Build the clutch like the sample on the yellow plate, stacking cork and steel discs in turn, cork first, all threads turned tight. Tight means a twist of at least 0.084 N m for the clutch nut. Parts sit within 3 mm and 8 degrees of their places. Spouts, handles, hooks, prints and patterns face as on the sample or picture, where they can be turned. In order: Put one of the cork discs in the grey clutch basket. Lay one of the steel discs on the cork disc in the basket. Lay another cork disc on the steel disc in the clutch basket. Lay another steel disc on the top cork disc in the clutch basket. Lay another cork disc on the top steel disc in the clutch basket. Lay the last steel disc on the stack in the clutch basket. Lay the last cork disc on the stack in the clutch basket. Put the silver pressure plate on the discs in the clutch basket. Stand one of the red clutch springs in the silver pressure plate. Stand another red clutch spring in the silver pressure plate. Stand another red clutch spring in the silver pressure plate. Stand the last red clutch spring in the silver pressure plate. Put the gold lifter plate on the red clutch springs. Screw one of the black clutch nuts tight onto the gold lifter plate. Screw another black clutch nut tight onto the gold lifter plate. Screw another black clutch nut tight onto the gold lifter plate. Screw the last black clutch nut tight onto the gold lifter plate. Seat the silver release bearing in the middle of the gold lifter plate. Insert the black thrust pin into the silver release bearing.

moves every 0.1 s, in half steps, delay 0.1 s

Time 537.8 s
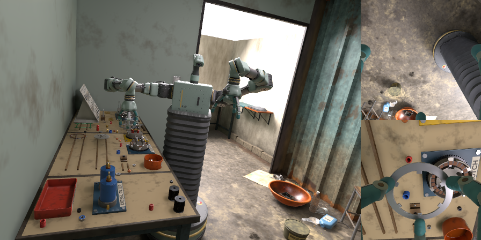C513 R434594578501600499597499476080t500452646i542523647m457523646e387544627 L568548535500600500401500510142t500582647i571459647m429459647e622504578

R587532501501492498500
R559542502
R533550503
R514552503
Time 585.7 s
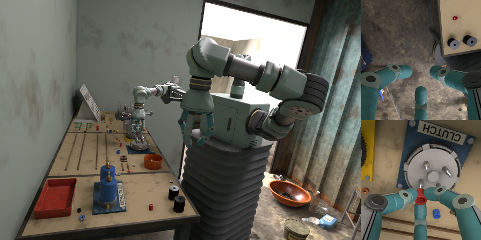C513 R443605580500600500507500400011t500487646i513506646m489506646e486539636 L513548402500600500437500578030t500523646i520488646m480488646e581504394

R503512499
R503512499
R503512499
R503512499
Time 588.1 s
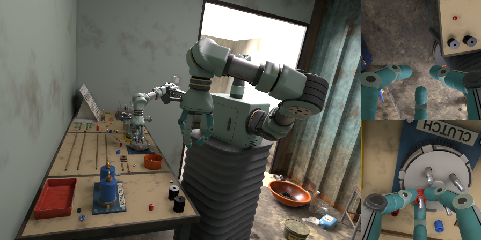C513 R443616580500600500507500400011t500486646i512506646m488505646e485540635 L512548402500600500437500578030t500523646i520488646m480488646e581504394

Rt500506498i494496497m506496497 L502506504
Rt500501500i499499500m501499500 L498516508
Rt500499500i501501500m499501500 L490536517
R502496501t500498500i502501500m498501500 L482554527
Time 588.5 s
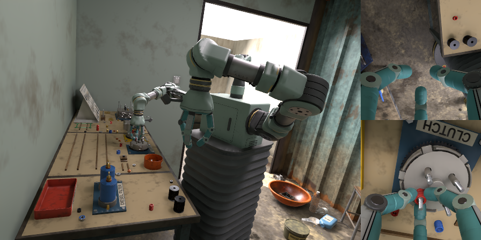C513 R443616580500600500507500400013t500485647i513506647m487506647e485540635 L512549403500600500437500578030t500523646i520488646m480488646e580506393

R503488499t500497499i503502499m497502499 L474578538
R503476499t500497500i504502500 L467596546
R503452499t500498500m497502500 L463608553
R503432499t500496500i504502500m496503500 L461614556
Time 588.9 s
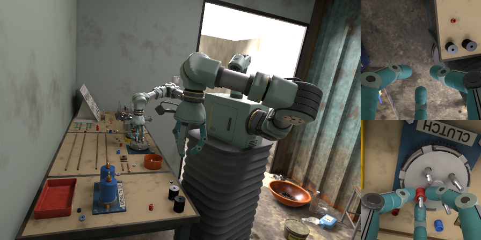C513 R443614580500600500507500400020t500482647i516508646m485508646e485540635 L508561408500600500437500578030t500523646i520488646m480488646e574513392

R506420497500498500500t500496500i503503501m496503501 L460616558
R515418490500494500500 L460618558
R528434475500484500500t500498500i502502500 L460618558
R543454460500476500500i501501500m499501500 L460618558
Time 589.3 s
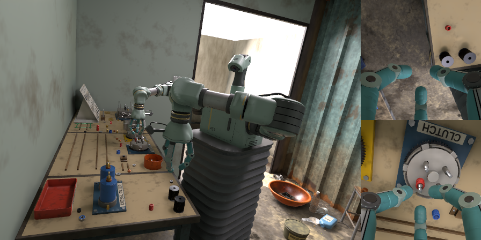C513 R444603580500600500509500400028t500478647i519511647m481510647e487538636 L501580417501600500437501578030t500523646i520488646m480488646e565524391

R553480452501468498500 L460618558
R554498450501468498500 L460618558
R544506459500472500500 L460616558
R533508471500480500500 L461614556
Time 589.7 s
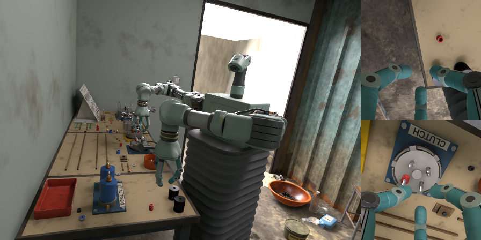C513 R451599573500600500524500403030t500477647i520511647m480511647e484539634 L494598426501600500437500578030t500523646i520488646m480488646e555536394

R521504484 L467602550
R511502493 L473588542
L481564533e469554522
L487544523
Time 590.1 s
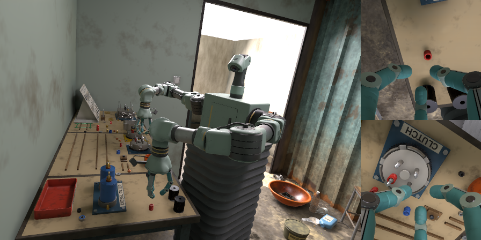C513 R454601570500600500531500405030t500477647i520511647m480511647e483539634 L488615434501600500437500578030t500523646i520488646m480488646e548546398

L493522512
hold
hold
hold
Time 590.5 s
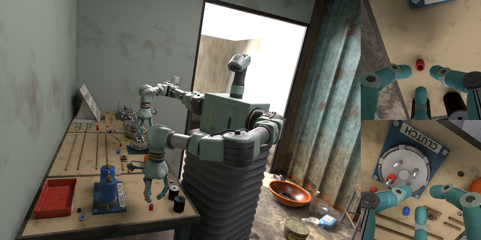C513 R454601570500600500531500405030t500477647i520511647m480511647e483539634 L487619436500600500437500578030t500523646i520488646m480488646e546549399

hold
L503508499
L504518498
L504534498
L504544498
